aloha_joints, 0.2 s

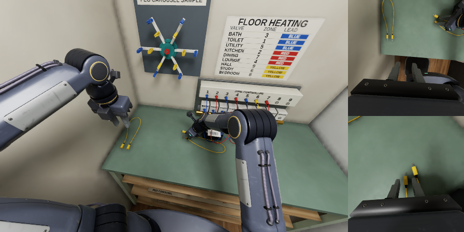R joints -26 59 -19 80 36 31 -74, 596 29 45, 25 43 -87, 87 -50 0, 32. L joints -58 -12 -35 98 -29 91 21, 345 260 363, 15 0 -99, 0 -100 0, 32. Torso joints 511. Base. Camera 53 16 709, 72 13 -69, 18 -98 0
[-1.017, -0.212, -0.618, 1.708, -0.502, 1.594, 0.366, 0.29, -0.455, 1.031, -0.327, 1.398, 0.626, 0.540, -1.287, 0.29, 0.511, 0.000, 0.000, 0.000]

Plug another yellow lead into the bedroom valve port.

[-1.017, -0.212, -0.618, 1.709, -0.502, 1.595, 0.366, 0.29, -0.420, 1.072, -0.286, 1.394, 0.636, 0.492, -1.326, 0.29, 0.511, 0.000, 0.000, 0.000]
